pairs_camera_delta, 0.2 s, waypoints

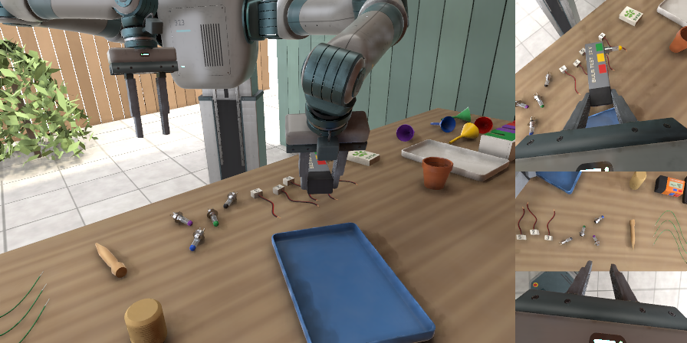R -223 -87 761, 7 97 21, -88 16 -44, 44. L 120 18 697, 7 58 81, 100 -3 -6, 48. Camera 416, -6 -91 -41

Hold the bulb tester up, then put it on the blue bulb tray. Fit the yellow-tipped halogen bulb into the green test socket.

R: position x=+0 y=+0 z=+0 | L: position x=+2 y=+4 z=-5 rotation rx=+0.9 ry=+11.9 rz=+5.1 grip=-10
